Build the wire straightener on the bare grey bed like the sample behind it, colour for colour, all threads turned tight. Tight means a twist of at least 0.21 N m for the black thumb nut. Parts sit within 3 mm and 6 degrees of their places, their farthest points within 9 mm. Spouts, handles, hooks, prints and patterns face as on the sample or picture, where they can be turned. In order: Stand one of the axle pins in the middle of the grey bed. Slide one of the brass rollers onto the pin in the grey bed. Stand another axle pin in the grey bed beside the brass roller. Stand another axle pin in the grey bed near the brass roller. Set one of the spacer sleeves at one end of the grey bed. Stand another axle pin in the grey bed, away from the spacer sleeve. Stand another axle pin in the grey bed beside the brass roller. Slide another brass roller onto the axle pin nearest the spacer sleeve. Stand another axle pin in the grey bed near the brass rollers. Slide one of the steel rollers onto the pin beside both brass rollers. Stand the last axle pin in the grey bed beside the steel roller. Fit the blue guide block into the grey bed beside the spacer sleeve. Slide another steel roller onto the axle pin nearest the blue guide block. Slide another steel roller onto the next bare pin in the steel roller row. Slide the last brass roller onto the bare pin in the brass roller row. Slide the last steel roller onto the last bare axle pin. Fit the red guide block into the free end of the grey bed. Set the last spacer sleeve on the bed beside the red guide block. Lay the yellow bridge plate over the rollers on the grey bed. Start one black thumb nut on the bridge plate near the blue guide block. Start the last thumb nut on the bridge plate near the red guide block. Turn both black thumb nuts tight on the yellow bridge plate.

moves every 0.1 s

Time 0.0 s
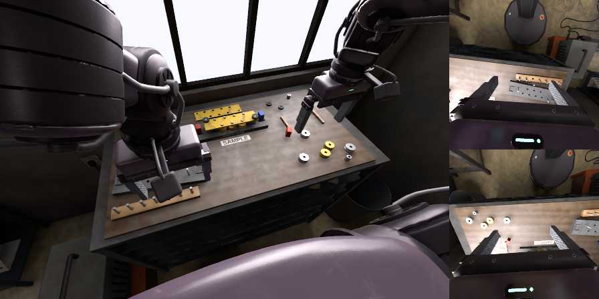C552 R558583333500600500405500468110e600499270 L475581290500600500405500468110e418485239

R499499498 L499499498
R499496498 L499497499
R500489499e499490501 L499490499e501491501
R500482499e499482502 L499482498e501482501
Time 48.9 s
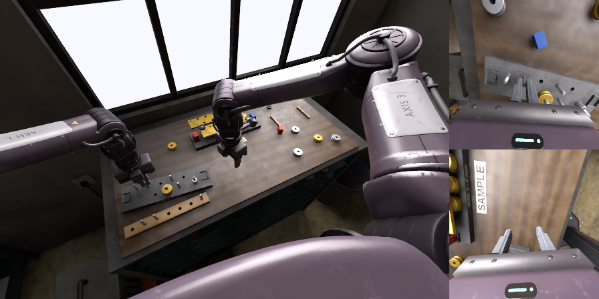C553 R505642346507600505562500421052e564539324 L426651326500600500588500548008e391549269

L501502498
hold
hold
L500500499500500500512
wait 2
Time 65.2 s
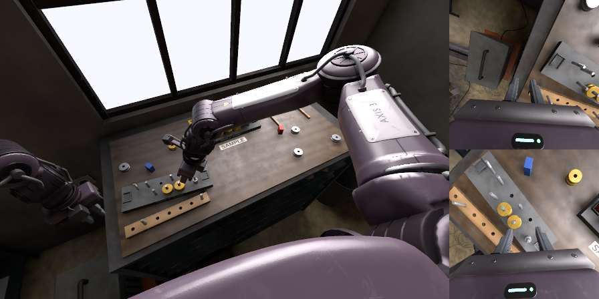C552 R466642333467594509526500597049e556547327 L401642294501600500574500568023e371547232

R546498527500507500500e537495495
R547500527500508500500e537499493
R546500527500507500500e535500491
R546500527500507500500e533498489
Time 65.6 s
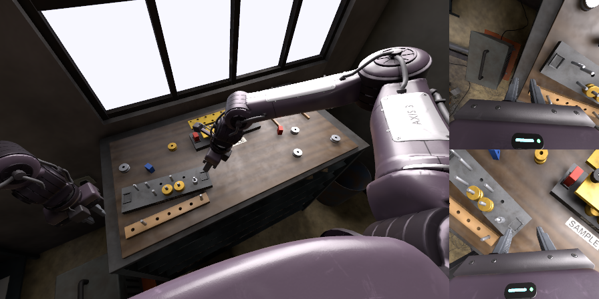C552 R486643345468594513537500593052e573546323 L401643294501600500574500568023e371547232

R546499526500507500500
R547499527500507500500
R547499527500508500500
R547500527500508499500
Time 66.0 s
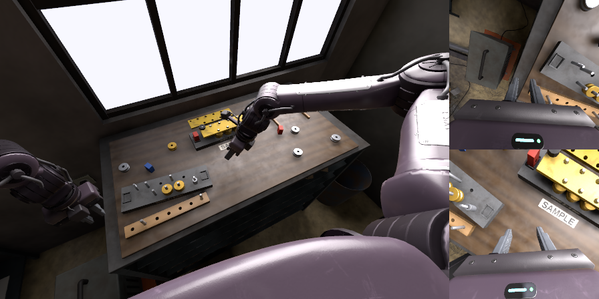C552 R507642357470594516547500588052e588546317 L401642294501600500573500568023e370547232

R546500527500507499500
R546499527500507500500
R545499526500507500500
R545499526501507500500e511498491
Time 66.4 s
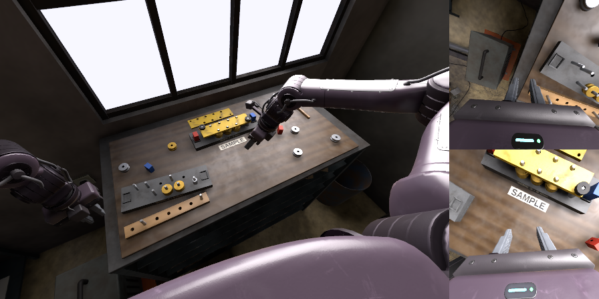C552 R527642370472594519557500582052e597547310 L401642294501600500574500568023e370547232

R546499527501508500500 L504500499
R546499527500508500500 L509500499
R545500526500507500500 L516500499
R546499526500507500500 L524501498500499500500e504498515
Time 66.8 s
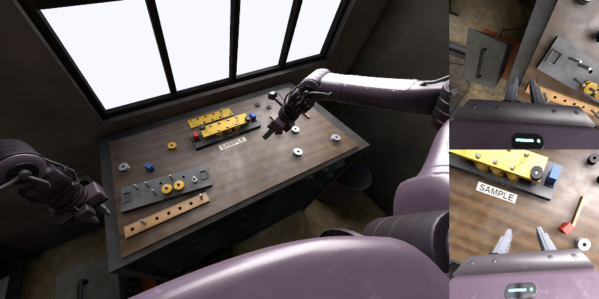C552 R548642382474594523566500575052e601547307 L406642294500600500573500568023e371547234

R546499526500508499500 L530502498500498500500e506498520
R546500526500508499500 L533502498e507500522
R545502527500507500500 L533502498500498500500e507501522
R544505526501507500500 L533503499
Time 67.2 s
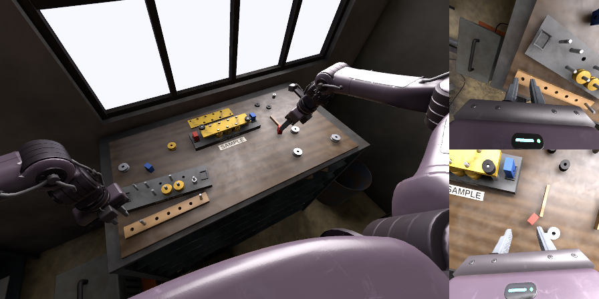C552 R568643395476594525574501567052e600548308 L420644293500600500571500570023e373547242

R543511524501507499500 L531504498500499500500
R540517523500507499500 L526504498500499500500
R530520518500507500500 L520505498
R517519510501505500500 L512506499501499500500
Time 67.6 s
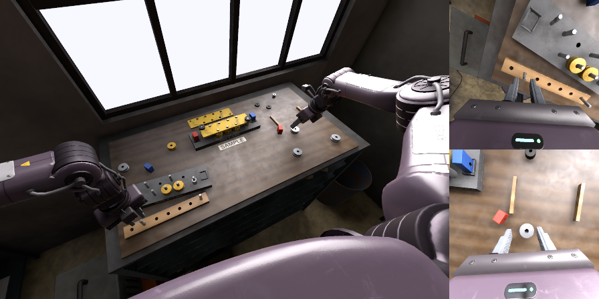C553 R583652404479594527580501559052e593554313 L431646293500600500570500571023e377548251

R507513503 L506505498
R502505499501501499500
hold
hold
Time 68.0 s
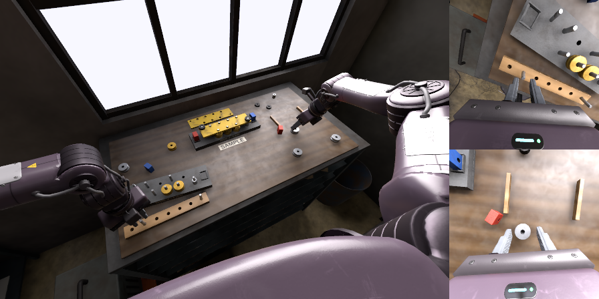C552 R585654404480594528581500558052e591556314 L432647293500600500570500571023e378549252

hold
hold
hold
R498498498 L498500499
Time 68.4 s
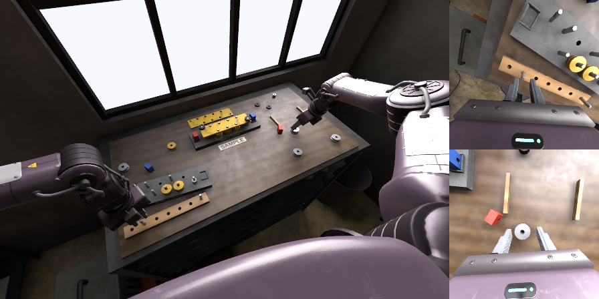C553 R585654404480594528581500558052e591556314 L432647293500600500570500571023e378549252

hold
hold
hold
R498509497 L498508499
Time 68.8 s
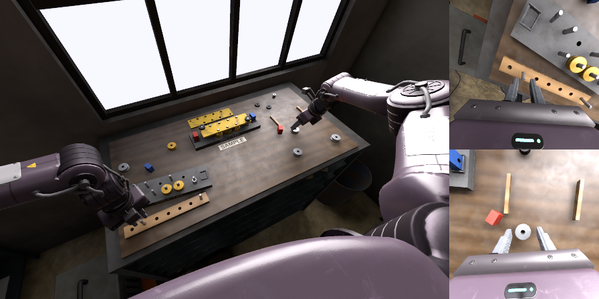C552 R585655405480594528581500558052e591556314 L432647293500600500570500571023e378549252

R497518496 L496516499
R498516497 L497515499
R498508498 L499509499
R499502498 L500504498500500499500
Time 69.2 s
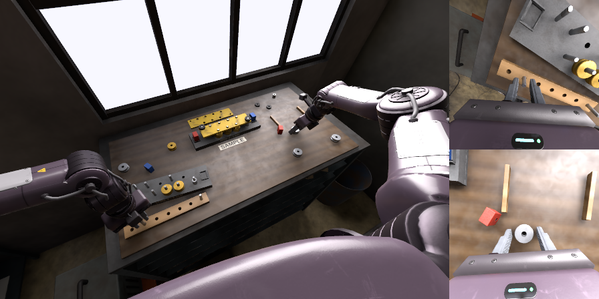C553 R584661404480594528581500558052e590560315 L431653293500600500570500571023e378552252

hold
L499499498500500500500
R499499498500500500460 L499499499500500500477
R499499498500500500460
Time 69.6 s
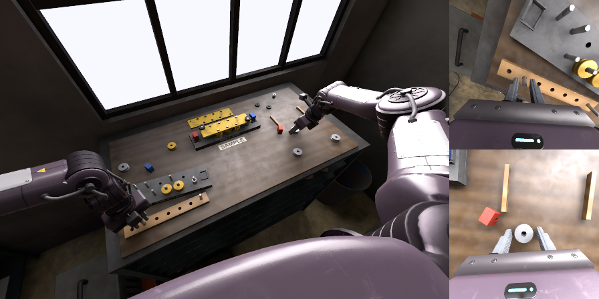C552 R584661404480594528581500558052e589560315 L431653293500600500570500571023e378552252

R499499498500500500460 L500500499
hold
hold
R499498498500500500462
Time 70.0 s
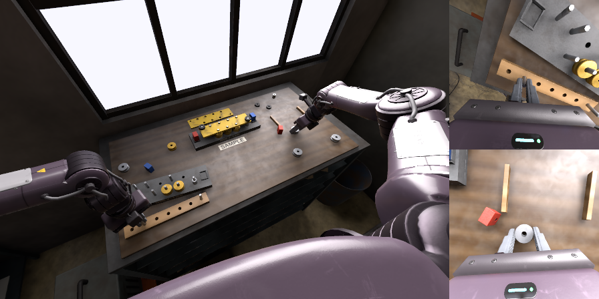C553 R584661404480594528581500558038e589560315 L431653293500600500570500571008e378552252

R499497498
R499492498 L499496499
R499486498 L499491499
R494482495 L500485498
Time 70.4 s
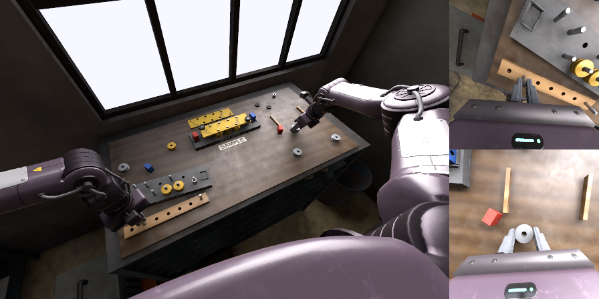C553 R584658404480594528581500558038e590559314 L431651293500600500570500571009e377551251

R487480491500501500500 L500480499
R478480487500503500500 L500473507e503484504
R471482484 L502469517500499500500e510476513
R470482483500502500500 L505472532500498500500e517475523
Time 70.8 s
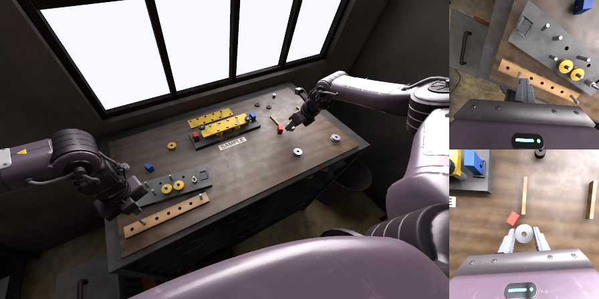C552 R573650399481594528583500556038e597553311 L432639299500600500569500572000e379544253

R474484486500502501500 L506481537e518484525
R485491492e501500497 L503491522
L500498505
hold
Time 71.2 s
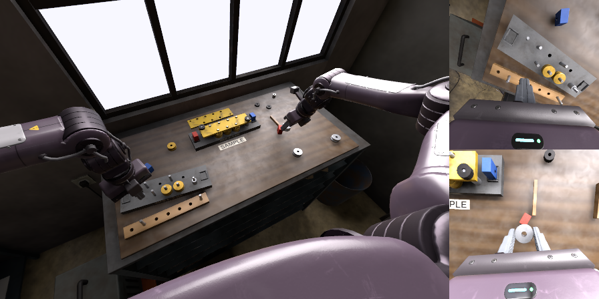C553 R568647395481594528584501554038e599551308 L433635307500600500569500573000e383540259

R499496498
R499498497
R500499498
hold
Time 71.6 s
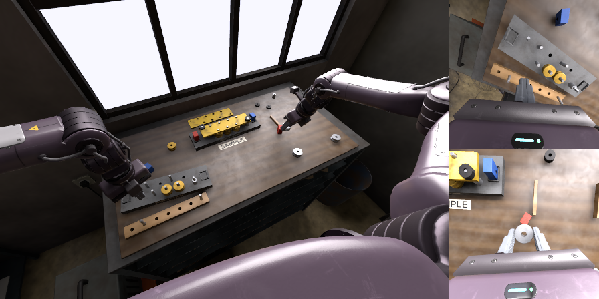C552 R568647396481594529584501554038e600551308 L433635307500600500569500573000e383540259

L499501496500498500524
L499503490500495500500
R499498498 L498508483500491500500
L496515479500488500500
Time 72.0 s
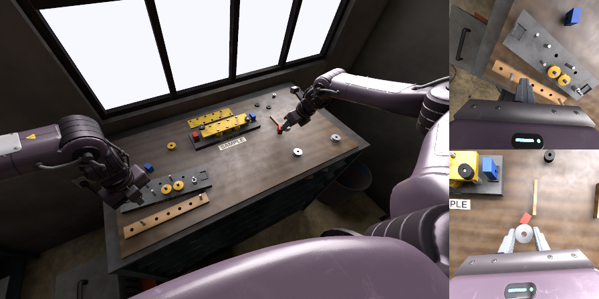C553 R568647395481594528584501555038e599551308 L433638303500600500561500579005e381542257

L496519477500486500500
L497519478501486500500
L498515481501488500500
L498510486500491500500
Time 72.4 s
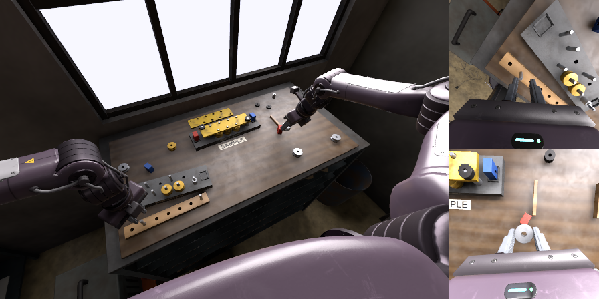C552 R568647396481594528584501554038e600551308 L432645295500600501546499589024e378547253

L499505491500495500500
L499501495500498500500
L499500498
hold
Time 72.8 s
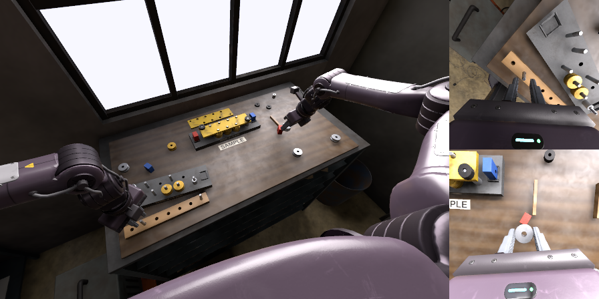C552 R568647396481594528584501554038e599551308 L431647293500600500541500591024e378548252

hold
hold
L498508498
L498517498
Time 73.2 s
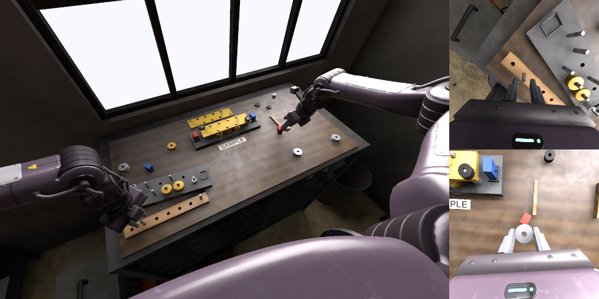C552 R568647396481594528584501554038e599551308 L431650293500600500541500591024e377549252

L498516498
L499509499
hold
L500500498
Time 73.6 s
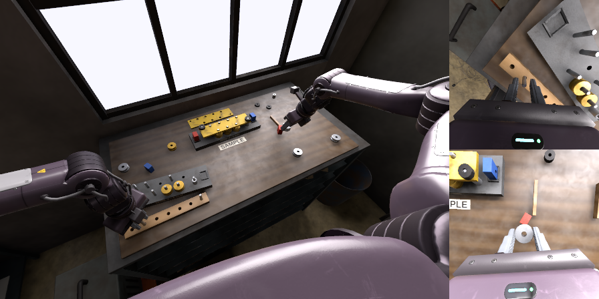C553 R568647396481594528584501554038e599551308 L431653293500600500541500591024e378551252

L500500498500500500476
hold
L499499499
L499499499
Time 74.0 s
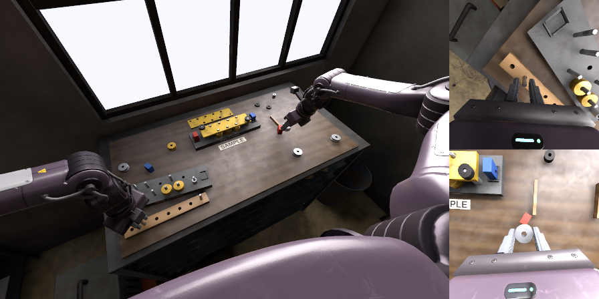C553 R568647396481594528584501554038e599551308 L431653293500600500541500591013e378551253

hold
hold
R498498498
R494494496 L499496499
R488490493500501499500 L499491499
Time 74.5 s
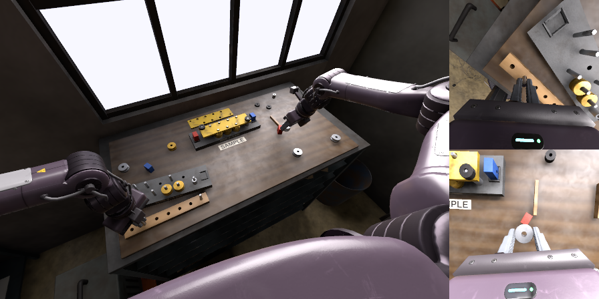C553 R567647395481594528584501555038e600551308 L431653293500600500541500591008e378551252

R478489489 L500485498e501490501
R469491486500501500500 L500480499500499500500
R464493485 L500473507500494500500
R464495484500501500500 L502469517500489500500
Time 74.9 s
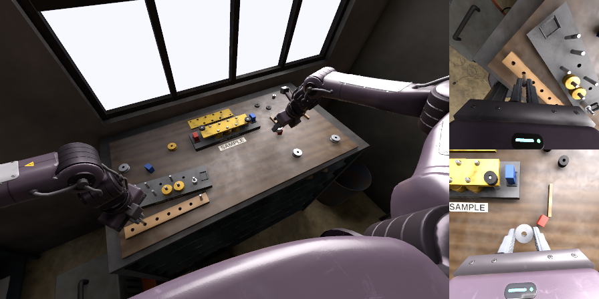C552 R555644390482594529585500553038e600550308 L431645294500600500538500593008e378547252

R464495484 L505472532500485500500e515479520
R464495484500501500500 L507480544500483500500e522481529
R463494485500502500500 L508488551500482500500e525492532
R464494485 L508497551500482500500e529497534
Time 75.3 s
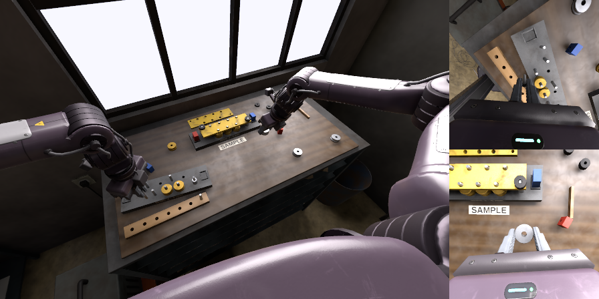C552 R539641384483594529586500551038e597550310 L434635313500600500513500599008e386540263

R466495484500501500500 L507510545501483500500e531499532
R470496485 L505520537501484500500e527508527
R477497489 L502524521501487500500
R484498492500501501500 L500522507501491500500
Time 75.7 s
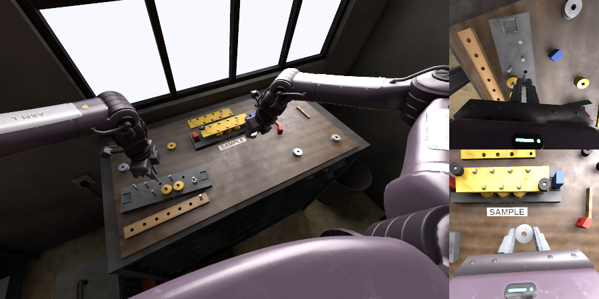C553 R526641378483594530587500550038e592549313 L437642329500600499489501599008e397543273

R492498495 L500513500
R498498497 L499503498501499500500
hold
hold
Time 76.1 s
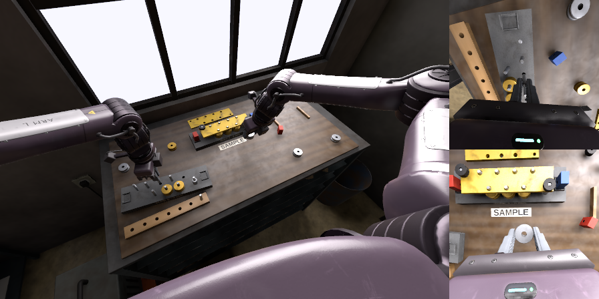C553 R524640378483594530587500549038e592549314 L437646330500600501485499599008e397545274

hold
hold
L499504498
L500507497
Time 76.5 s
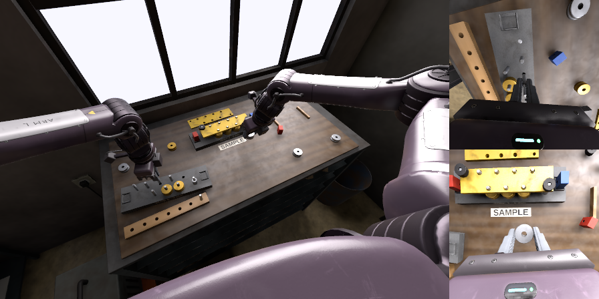C553 R524641378483594529587501549038e592549314 L437646330500600500485500599008e397545274

L500507498
L500506499
L500506498
L499507498
